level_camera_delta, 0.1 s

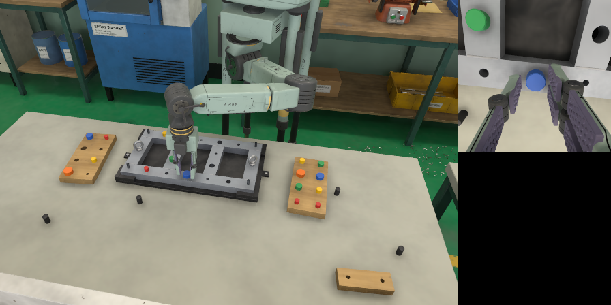R -126 741 776, 0 100 0, 100 0 -8, 31. Base. Camera 806, 0 66 76, 100 -1 0

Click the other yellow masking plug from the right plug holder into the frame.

R482483505 B500500500
